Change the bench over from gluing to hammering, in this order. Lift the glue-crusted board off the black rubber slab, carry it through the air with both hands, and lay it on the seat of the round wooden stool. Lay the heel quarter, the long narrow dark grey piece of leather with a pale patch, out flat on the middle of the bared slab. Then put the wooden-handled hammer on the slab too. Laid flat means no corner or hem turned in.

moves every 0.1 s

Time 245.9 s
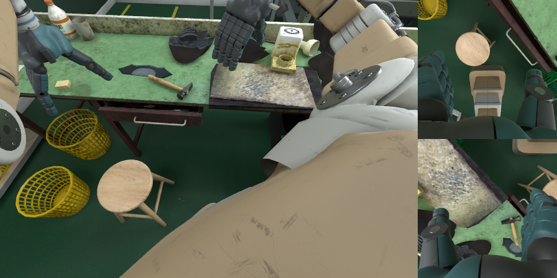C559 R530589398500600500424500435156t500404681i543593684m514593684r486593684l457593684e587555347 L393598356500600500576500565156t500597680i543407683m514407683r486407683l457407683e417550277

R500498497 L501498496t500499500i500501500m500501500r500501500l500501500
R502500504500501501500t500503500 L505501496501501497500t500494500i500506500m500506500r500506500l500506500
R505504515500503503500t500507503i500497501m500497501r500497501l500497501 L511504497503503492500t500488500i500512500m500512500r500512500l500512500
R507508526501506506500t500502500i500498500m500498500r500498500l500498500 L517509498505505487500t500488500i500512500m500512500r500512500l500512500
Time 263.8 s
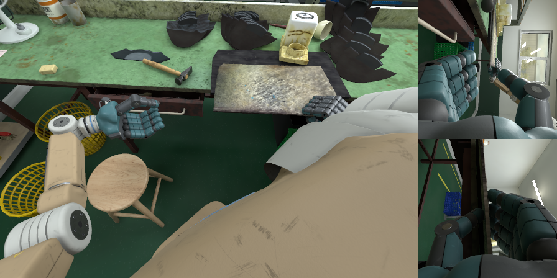C559 R597627361428489568508401493002t500482679i543509683m514509683r486509683l457509683e629567270 L447624352590515541514401506043t500536680i543467684m514467684r486467684l457467684e422599251

R484494488501485500500
R481495490501481500500 L500498499
R480495493500481500500
R478495494500482500500 L501499500
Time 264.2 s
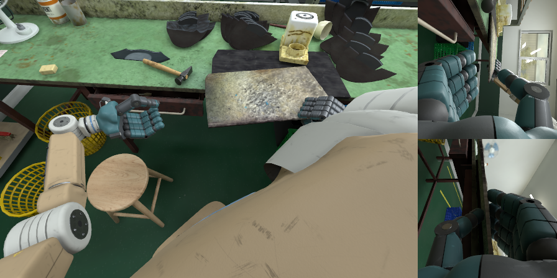C558 R591627358417488555510401494002t500482679i543509683m514509683r486509683l457509683e628569273 L447624352590515541514401506043t500536680i543467684m514467684r486467684l457467684e422599251

R474495493500482500500
R470495495500483499500
R467495498500484499500 L500499499
R466496500500486499500
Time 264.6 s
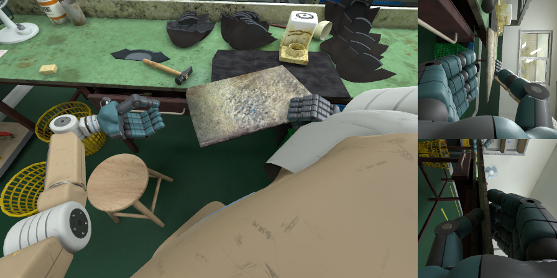C558 R577626356407488535511401496002t500482679i543509683m514509683r486509683l457509683e627571279 L447624353590515541514401506043t500536680i543467684m514467684r486467684l457467684e422599252

R466497501500488500500
R469497501500490500500 L500498499
R472497501499491499500
R478497502499492499500 L500498499
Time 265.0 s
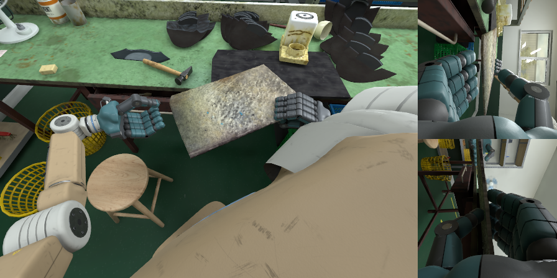C559 R565627357404489524511401497002t500482679i543509683m514509683r486509683l457509683e625573283 L447624353590515541514401506043t500536680i543467684m514467684r486467684l457467684e422599252

R482497501500494500500
R489497500500496500500 L501498499
hold
hold
hold
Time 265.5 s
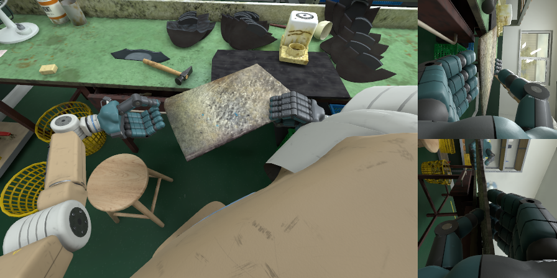C559 R561626358403488521511401496002t500482679i543509683m514509683r486509683l457509683e624575285 L447624353590515541514401506043t500536680i543467684m514467684r486467684l457467684e422598252

hold
hold
L500499498
hold
L499498499
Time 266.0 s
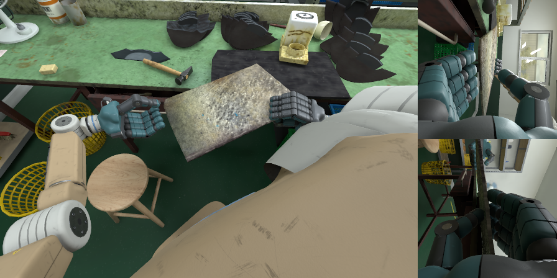C559 R561626358403488521511401496002t500482679i543509683m514509683r486509683l457509683e624575285 L447625353590515541514401506043t500536680i543467684m514467684r486467684l457467684e422598252

hold
hold
hold
L509503495501501496500
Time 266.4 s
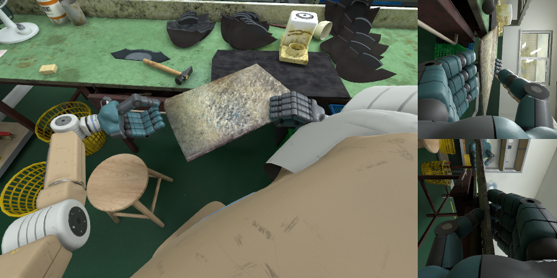C559 R561626358403488521511401496002t500482679i543509683m514509683r486509683l457509683e624575285 L447625353590514541513401505043t500536680i543467684m514467684r486467684l457467684e422598253

L518508493503501491500
L526511494505500489500
L530509497505500489500
L530505503503500493500
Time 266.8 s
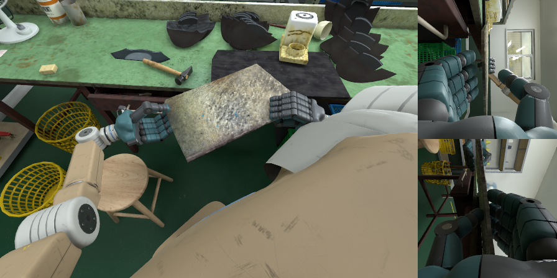C558 R561626358403488520511401496002t500482679i543509683m514509683r486509683l457509683e624575285 L457629352591499540499400500043t500536680i543467684m514467684r486467684l457467684e426598254

L526501508t500497500i500503500m500503500r500503500l500503500
L521499509t500495500i500505500m500505500r500505500l500505500
L516498507i500505500m500505500r500505500l500505500
L508497504t500495500i500505500m500505500r500505500l500505500
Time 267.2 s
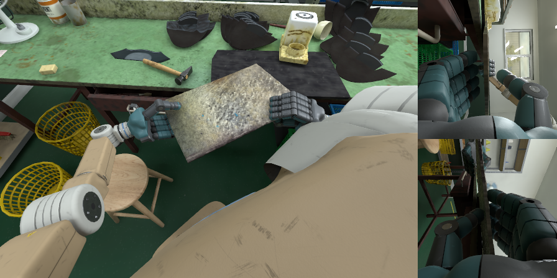C559 R561626358403488520511401496002t500482679i543509683m514509683r486509683l457509683e624575285 L467630356591496540497400499036t500533680i543471684m514471684r486471684l457471684e429594260

Lt500495500i500505500m500505500r500505500l500505500
Lt500495500i500505500m500505500r500505500l500505500
Lt500495500i500505500m500505500r500505500l500505500
Lt500495500i500505500m500505500r500505500l500505500
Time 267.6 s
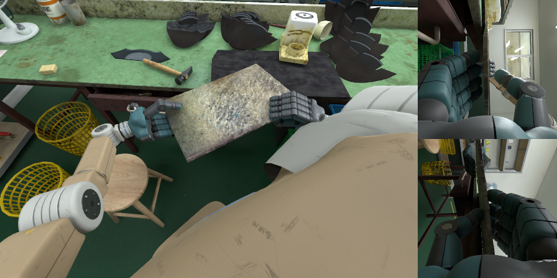C559 R561626358403488520511401496002t500482679i543509683m514509683r486509683l457509683e624575285 L467630357591497541497400499024t500527680i543477684m514477684r486477684l457477684e429592261

Lt500496500i500505500m500505500r500505500l500505500
Lt500496500i500505500m500505500r500505500l500505500
Lt500496500i500505500m500505500r500505500l500505500
Lt500496500i500505500m500505500r500505500l500505500
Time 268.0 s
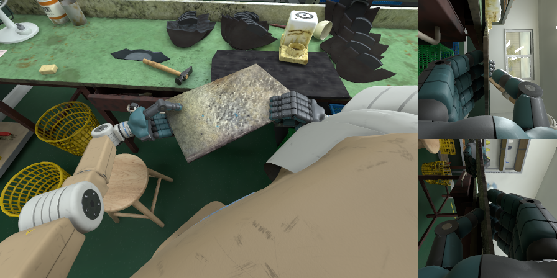C559 R561626358403488520511401496002t500482679i543509683m514509683r486509683l457509683e624575285 L467630357591497541497400499014t500523680i543483684m514483684r486483684l457483684e429592261

Lt500496500i500505500m500505500r500505500l500505500
Lt500496500i500505500m500505500r500505500l500505500
Lt500496500i500505500m500505500r500505500l500505500
Lt500496501i500501500m500501500r500501500l500506500
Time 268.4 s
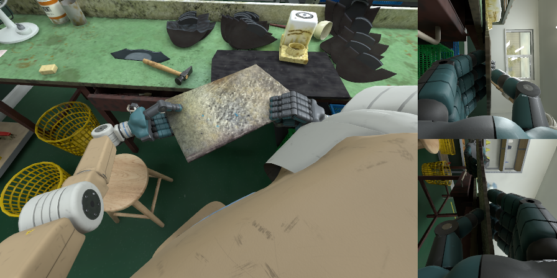C559 R561626357403488520511401497002t500482679i543509683m514509683r486509683l457509683e624575285 L467630357591497541497400499005t500519680i543488684m514488684r486488684l457488684e429592261

Lt500499501l500501500
Lt500492497i500505498m500505498r500505498l500505498
Lt500483491i500509496m500509496r500509496l500509496
Lt500476487i500513495m500513495r500513495l500513495
hold
R498495497 L499492495i500512495m500512495r500512495l500512495
R496492493 L497484492
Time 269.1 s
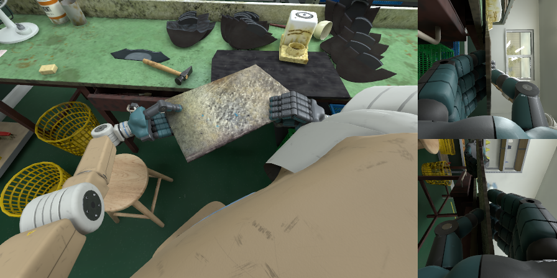C559 R561626357403488520511401497002t500482679i543509683m514509683r486509683l457509683e624574285 L467630357591498541497400500002t500517679i543489683m514489683r486489683l457489683e430594259

R495490490 L496478489
R491487488500499499500 L492476485
R483483485500498498500 L484476479502499499500
R474481483501496498500 L475476473502497499500
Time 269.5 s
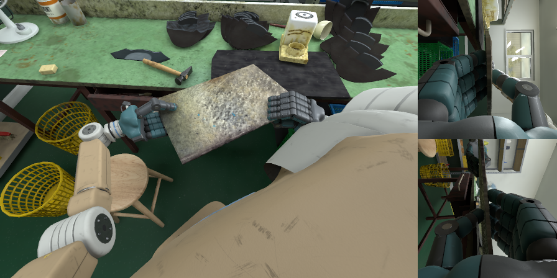C559 R556622353403488520512401499002t500482679i543509683m514509683r486509683l457509683e627569282 L462622351591499542499400500002t500517679i543489683m514489683r486489683l457489683e433605248

R468480481501495498500 L468477467502496498500
R463482482501494498500 L464480465502496498500
R461486484501493498500 L462485465502495498500
R459491486501492498500 L461490465502494498500
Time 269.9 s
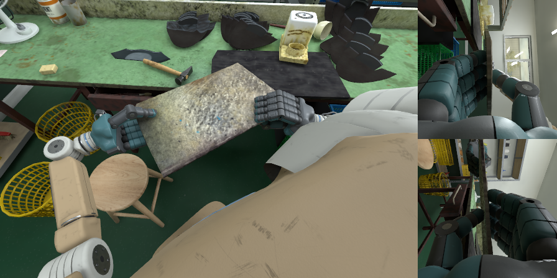C558 R541615345402488513512401499002t500482679i543509683m514509683r486509683l457509683e629564283 L448615337587499548499400500002t500517679i543489683m514489683r486489683l457489683e431615233

R458495488501492498500 L461493464502493498500
R457496488501492498500 L461495464502493499500
R456497489501491498500 L461496464502493499500
R456497490501491498500 L461497464502492498500
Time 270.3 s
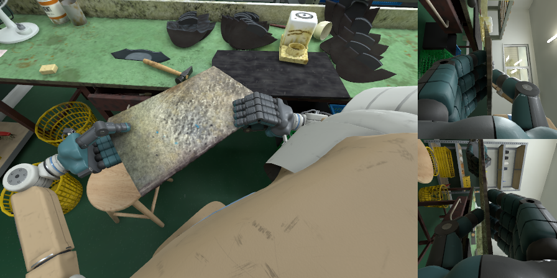C558 R525614341401488503512401501002t500482679i543509683m514509683r486509683l457509683e625574284 L433614323582499557499400500002t500517679i543490683m514490683r486490683l457490683e424619215

R455497490501491498500 L462497463502492498500
R455497489501491498500 L463497462502492499500
R454497489502490499500 L463497462502491499500
R453497490502490499500 L464497461502490499500
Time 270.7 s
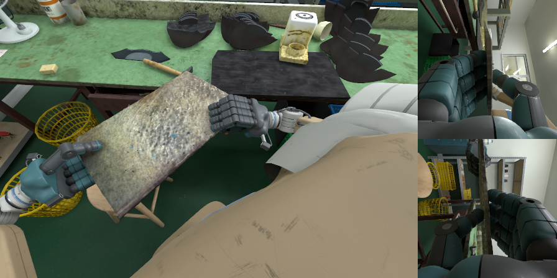C558 R503615336401487488512401502002t500482679i543509683m514509683r486509683l457509683e616589285 L414614305573498568498400499002t500517679i543490683m514490683r486490683l457490683e417620195

R453497489501490498500 L465497460502490499500
R453497488501490498500 L466497459502491499500
R453497487501490499500 L467497459502490499500
R453499486502490499500 L468499459502490500500
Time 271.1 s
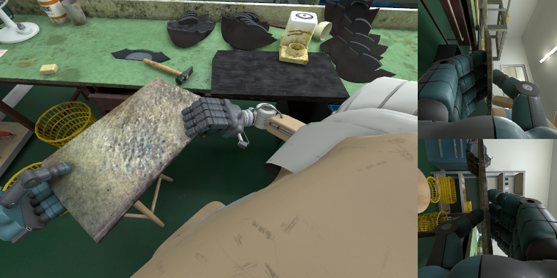C558 R483615332404488474512401504002t500482679i543509683m514509683r486509683l457509683e600606287 L400614288562498578498400499002t500517679i543490683m514490683r486490683l457490683e412614173

R453502484502490499500 L469503458502490500500
R455509484501491499500 L471510459502490499500
R457517483501491499500 L474517460502491499500
R460523483501491499500t500523490i500489495m500490495l500490495 L476523462502491500500
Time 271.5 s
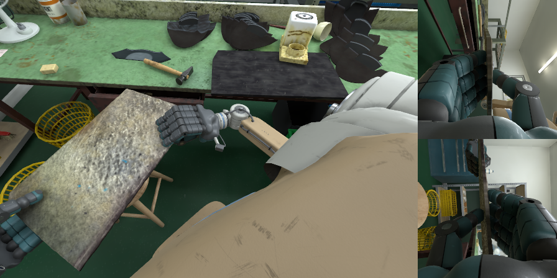C558 R463620325409488461511401506002t500482679i543509683m514509683r486509683l457509683e577620287 L387620270550498586498400499002t500517679i543490683m514490683r486490683l457490683e411606155

R462527483502492499500 L478527463502492500500
R463529482502492499500 L480529464501492500500
R464529482501492499500 L481530465501491500500
R465527482502493499500 L483528466501492500500
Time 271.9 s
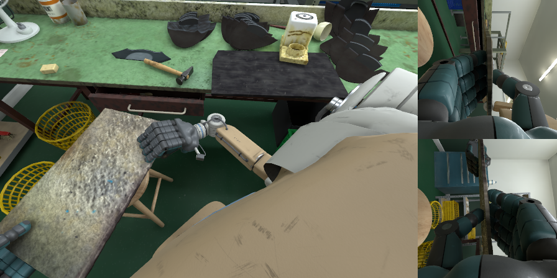C558 R447633317414488450510401507001t500482679i543509683m514509683r486509683l457509683e555625287 L378633253539498592498400498002t500517679i543490683m514490683r486490683l457490683e414603147

R468523483502493499500 L485523469501493501500
R475518486502494499500 L489518476501494501500
R483515490502496500500 L493515484501495500500
R491510494501498500500 L497509492
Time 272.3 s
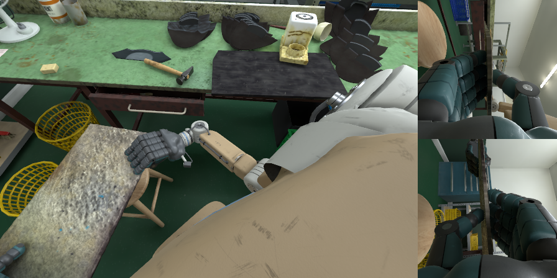C558 R436643312419488443509401507001t500482679i543509683m514509683r486509683l457509683e541625289 L373643242531498595498400498002t500517679i543490683m514490683r486490683l457490683e416603146

R496503498 L499502498
hold
R500497499502500500500
hold
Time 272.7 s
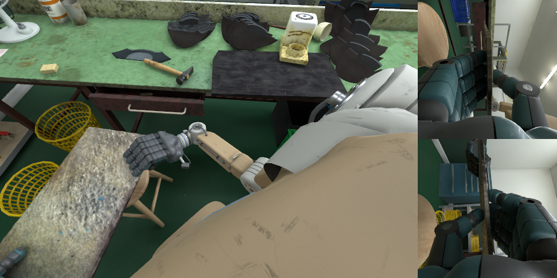C558 R435645311419489443509401508001t500482679i543509683m514509683r486509683l457509683e540625290 L372645241531498595498400498002t500517679i543490683m514490683r486490683l457490683e416603146

hold
R501499500 L501498503
R501503500e500505500 L501502503e498508505
R501508500e500512499 L501508503e498513505
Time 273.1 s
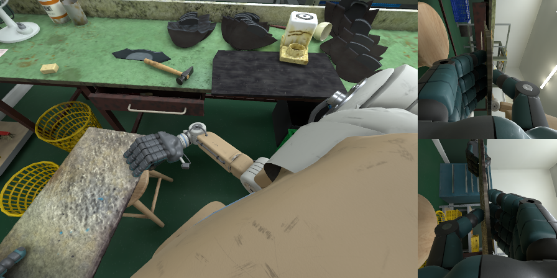C558 R435645311419489443509401508001t500482679i543509683m514509683r486509683l457509683e540625290 L372645241531498595498400498002t500517679i543490683m514490683r486490683l457490683e416603146

R501514500501500500500e500517499 L501513503e498518504
R500518500e499520500 L500516503e498521505
R500523500e499522500 L500521503e497524506
R501525499e499523500 L501524502e498525507
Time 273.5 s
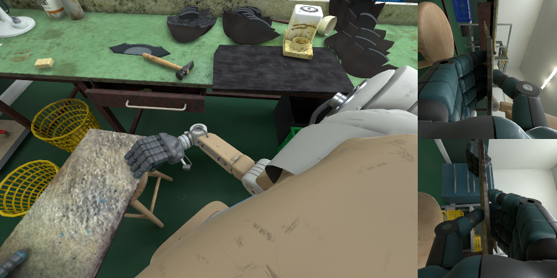C558 R436646310419489443508401508001t500482679i543509683m514509683r486509683l457509683e541625289 L374646239531498595498400499002t500517679i543490683m514490683r486490683l457490683e417603145

R501523499e500523500 L501522502e498524506
R501521500e500522500 L501520503e498523505
R501519500e500522500 L501518503e497522504
R501518500e500522499 L501518503e497522504
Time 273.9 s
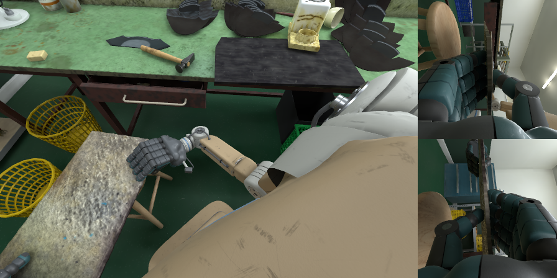C558 R438647308419489443508401508001t500482679i543509683m514509683r486509683l457509683e543625287 L375647237531498595498400498002t500517679i543490683m514490683r486490683l457490683e418603144

R500518500501500500500e500522499 L500517503e497522504
R500519500e500522500 L500518503e497522503
R500519500e500523500 L500518502e497522503
R501518500e501523499 L501517502e497521502
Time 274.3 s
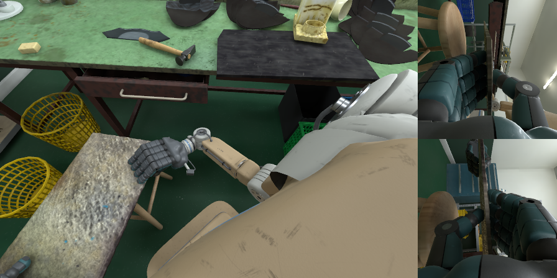C558 R440647305419489443508401508001t500482679i543509683m514509683r486509683l457509683e545626285 L377647235531498595498400499002t500517679i543490683m514490683r486490683l457490683e419602141

R501519500e501523499 L501518503e497522503
R501519500e500523500 L500519503e497522504
R500519500e500523500 L500518503e497522504
R500518500e500523500 L500517503e497521503
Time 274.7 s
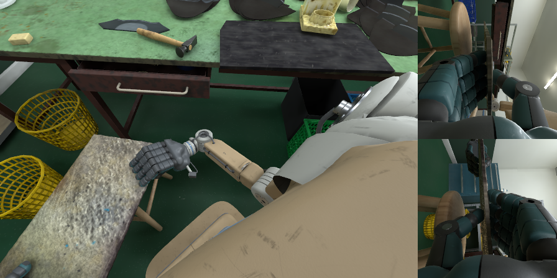C558 R442646303419489443508401508001t500482679i543509683m514509683r486509683l457509683e547626282 L379646232531498595498400499002t500517679i543490683m514490683r486490683l457490683e420601139

R501518500e501523500 L501517502e497521503
R500517501e501522500 L500516503e497521503
R500513501e501522500 L500513503e497519501
R500508501502500501500e502519499 L500508503e496515500
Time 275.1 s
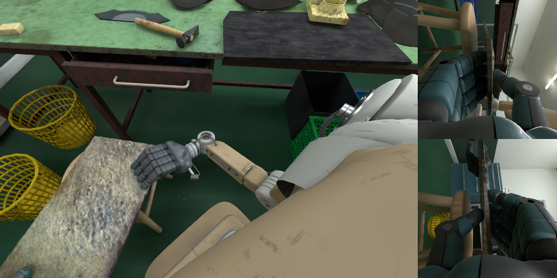C558 R444645300419489443508401508001t500482679i543509683m514509683r486509683l457509683e550626279 L382645230531498595498400498002t500517679i543490683m514490683r486490683l457490683e421598135

R500503500e501511499 L500503503e498510502
R501498500
L501496502
hold
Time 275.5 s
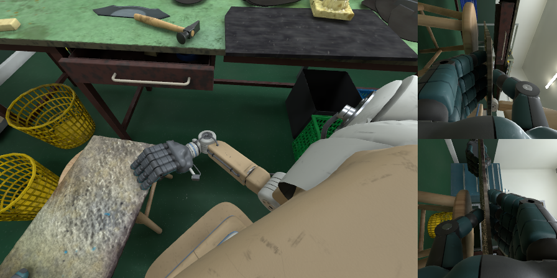C558 R445643299419489443509401508001t500482679i543509683m514509683r486509683l457509683e551626279 L382643229531498595498400498002t500517679i543490683m514490683r486490683l457490683e421597133

L500498502501499501500
hold
R500498503 L500498505
R498499511502499500500 L500498512501499501500
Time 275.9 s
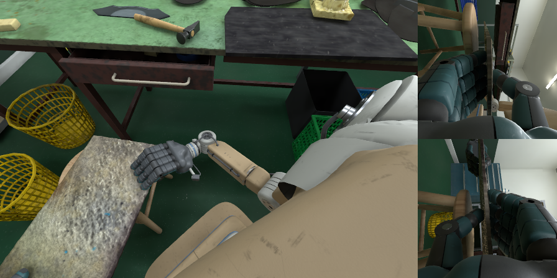C558 R445643300419489443509401508001t500482679i543509683m514509683r486509683l457509683e551626279 L382643230530498595498400498002t500517679i543490683m514490683r486490683l457490683e422597134

R496499520502498500500 L500498519502498501500
R495500528501498500500 L500499525502497501500
R494502532501498500500 L500501530501496501500
R492504536502497500500 L500502533501496501500
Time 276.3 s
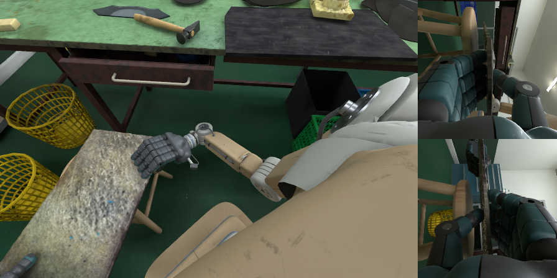C558 R442645311421488440509401508001t500482679i543509683m514509683r486509683l457509683e546624292 L382644239527497596499400498002t500517679i543490683m514490683r486490683l457490683e423601137

R492505536502497500500 L500504533501496501500
R493506531502498500500 L500506530502496501500
R495508522502499500500 L501507523502496501500
R497509512502499500500 L500509515
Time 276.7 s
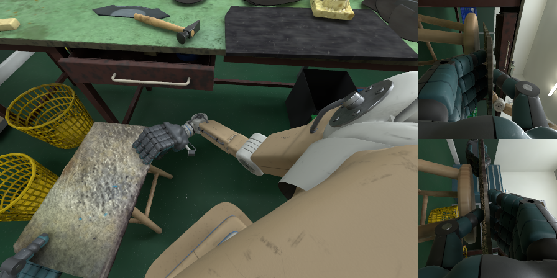C558 R440648324423488437509401508001t500482679i543509683m514509683r486509683l457509683e536617307 L382648249522497597499400497002t500517679i543490683m514490683r486490683l457490683e425607144

R499508505 L500508509
R500504501 L500503506
hold
L501496504
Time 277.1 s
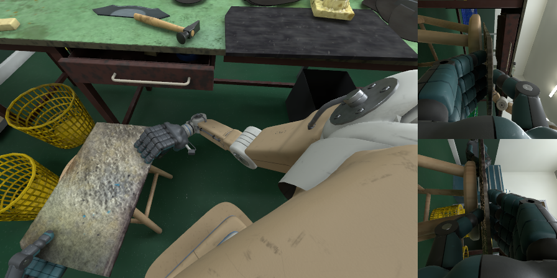C558 R439651326423488437509401508001t500482679i543509683m514509683r486509683l457509683e532615310 L382651251522497597499400497002t500517679i543490683m514490683r486490683l457490683e425609147

R500497499502500500500
R500498499 L500497504
R500500499 L500500504
R500502499 L501502504
R500503498 L501502504
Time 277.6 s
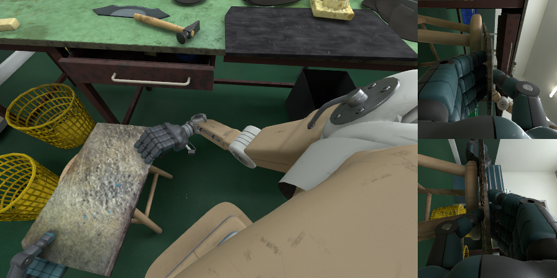C558 R439652326423489437509401508001t500482679i543509683m514509683r486509683l457509683e531615311 L382653251522497598499400497002t500517679i543490683m514490683r486490683l457490683e425610148

R500503498 L500501504
R500503499 L500502504
R500503499 L501502504
R500503499 L501502504
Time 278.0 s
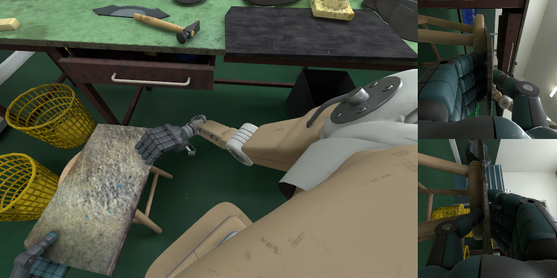C558 R439654326423488437509401507001t500482679i543509683m514509683r486509683l457509683e529613312 L382655251522497597499400497002t500517679i543490683m514490683r486490683l457490683e425611149

R501497499500499500500 L501497500500500500500
R501496499500500499500
hold
hold
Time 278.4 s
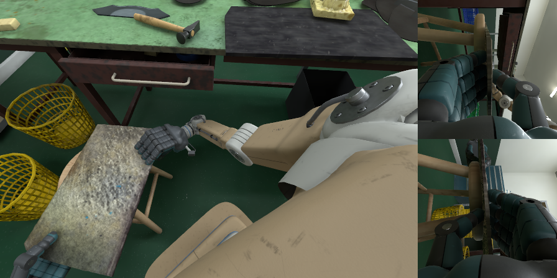C558 R439654326423489437509401508001t500482679i543509683m514509683r486509683l457509683e529613312 L382655250522497597499400498002t500517679i543490683m514490683r486490683l457490683e425610149

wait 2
Rt500521491r500491497 Lt500478490
R501498500502502501500t500510496i500495498m500495498r500496498l500495498 L500498502t500489496i500505498m500505498r500505498l500505498
Rt500499500i500501500m500501500r500501500l500501500 Lt500501500i500499500m500499500r500499500l500499500
hold
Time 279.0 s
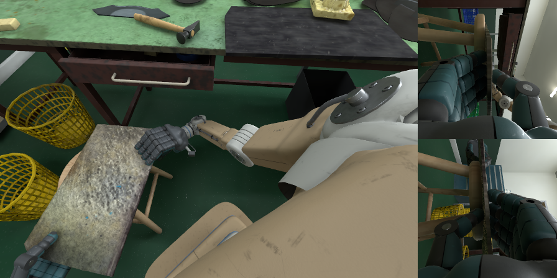C558 R439654325423489437509401507003t500481680i543510683m514510683r486510683l457510683e530614312 L382655250522497597499400497003t500518679i543489684m514489684r486489684l457488684e425610149

Rt500499500i500502500m500502500r500502500l500502500 Lt500502500i500499500m500499500r500499500l500499500
R501498500t500499500i500502500m500502500r500502500l500502500 Lt500502500i500499500m500499500r500499500l500499500
Rt500498500i500504500m500504500r500504500l500504500 Lt500504499i500498499m500498499r500498499l500497499
Rt500491500i500512500m500512500r500512500l500512500 Lt500510500i500491499m500491499r500491499l500491499
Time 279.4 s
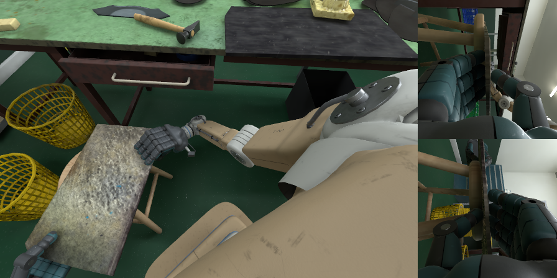C558 R439654325423489438510401506008t500478680i543512683m514512683r486512683l457512683e530614311 L382655250522497597499400497009t500520679i543485684m514485684r486485684l457485684e425611149

Rt500489500 Lt500508501i500488499m500488499r500488499l500488499
Rt500491500i500509500m500509500r500509500l500509500 Lt500505501
Rt500497500 Li500496500m500496500r500496500l500496500
Rt500502500
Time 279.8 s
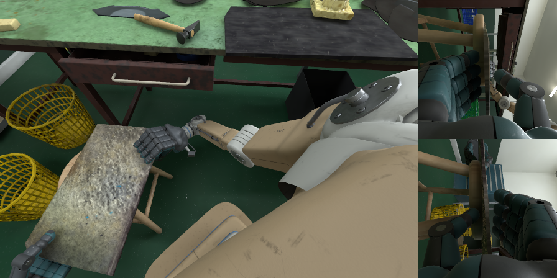C558 R439654326423489438509401506028t500470680i543524683m514524683r486524683l457524683e530614311 L382655251522497597499400497026t500527680i543475683m514475683r486475683l457475683e425611150

hold
Li500501500m500501500r500501500l500501500
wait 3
L501498500
R502498500 L501498501
hold
L501498501
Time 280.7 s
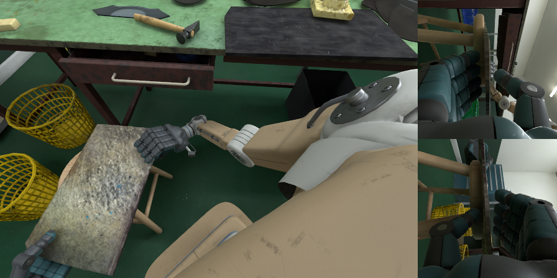C558 R439654326423489438509401506026t500472680i543524683m514524683r486524683l457524683e530614312 L382655251522497597499400497025t500527680i543476683m514476683r486476683l457476683e425611150

hold
hold
R509498498t500496500i500504500m500504500r500504500l500504500 L498498493t500505500i500496500m500496500r500496500l500496500
R518499497t500490500i500510500m500510500r500510500l500510500 L495498485t500511500i500491500m500491500r500491500l500491500
R528499495t500488500i500512500m500512500r500512500l500512500 L492498477500501500500t500512500i500489500m500489500r500489500l500489500
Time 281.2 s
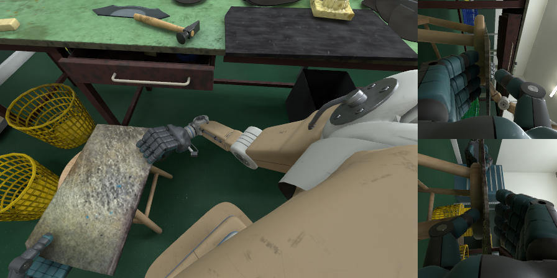C558 R443655325423489438509401505033t500470680i543528683m514528683r486528683l457528683e534616310 L381655248522497597499400497032t500530680i543472683m514472683r486472683l457472683e424610148

R536497494t500490500 L490497473
R546497493500500501500 L490498471500501501500
R552496492498501503500 L491498472
R549495495493504504500 L492498477500501500500
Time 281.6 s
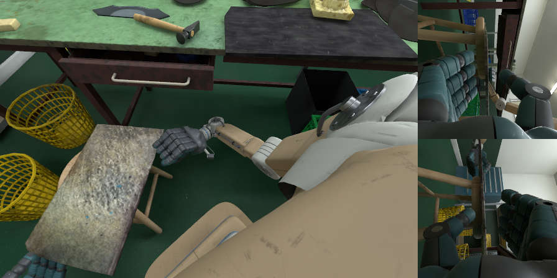C558 R461654322422488438510401506050t500461680i543537683m514537683r486537683l457537683e551620303 L376655236523497597500400497048t500538680i543464683m514464683r486464683l457464683e420606145

R538494499489507504500 L494498483
R514500504487508500500 L497499491501501500500
R493507507486506495500
R489506506491503496500 L500498501
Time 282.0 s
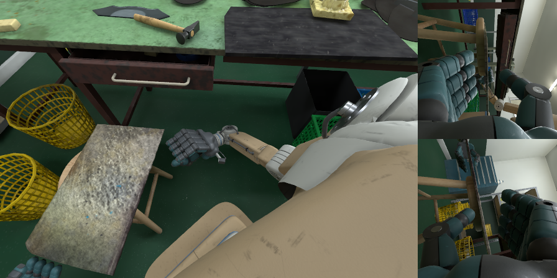C558 R468655324416480450510403522051t500460680i543537683m514537683r486537683l457537683e558621298 L374655231525496597499400496049t500539680i543464683m514464683r486464683l457464683e418605146

R496501502497501498500
hold
hold
hold
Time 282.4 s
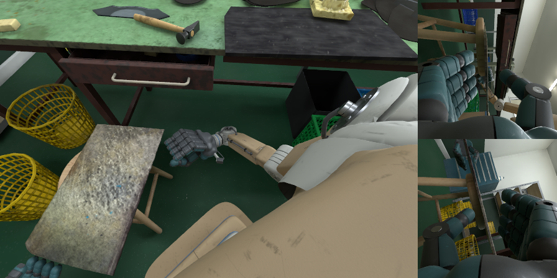C558 R467655325415480451509404525051t500460680i543537683m514537683r486537683l457537683e557621298 L374655231525496597499400496049t500539680i543464683m514464683r486464683l457464683e418605146

R501494500e497496502 L501494500e499497501
R500487501e496489502 L500487500e500491502
R500480501501500501500e495481502 L500480500e500485503
R500476500e496478501 L500475500e500481501
